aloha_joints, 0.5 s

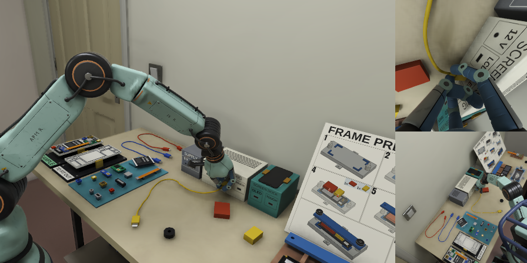R joints 30 27 90 34 35 -57, 566 -254 52, 47 3 -88, 88 6 47, 31, tips 0 28 99, 9 -19 139, -12 -18 139. Torso joints 246. Base. Camera -99 -731 565, 68 64 -37, 70 -71 6
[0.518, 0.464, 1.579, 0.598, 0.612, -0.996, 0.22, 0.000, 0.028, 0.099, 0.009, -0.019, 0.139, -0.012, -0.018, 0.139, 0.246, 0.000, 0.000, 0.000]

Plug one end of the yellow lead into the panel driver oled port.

[0.547, 0.416, 1.681, 0.687, 0.580, -1.115, 0.18, 0.000, 0.028, 0.099, 0.011, -0.012, 0.143, -0.018, 0.005, 0.151, 0.246, 0.000, 0.000, 0.000]
